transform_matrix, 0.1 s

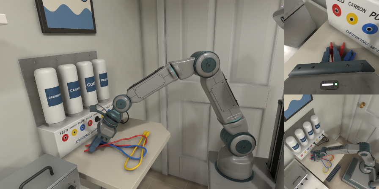R 631 266 21, 53 36 -77, 57 -82 0, 12. Base. Camera 215 768 424, 33 -90 -29, -94 -33 -6
matrix: 0.632 0.567 0.528 0.631 0.435 -0.824 0.364 0.266 0.642 0.000 -0.767 0.021; gripper: 0.012
base: 0.000 0.000 0.000

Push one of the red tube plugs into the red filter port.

matrix: 0.661 0.485 0.573 0.631 0.367 -0.874 0.317 0.258 0.655 0.000 -0.756 0.054; gripper: 0.000
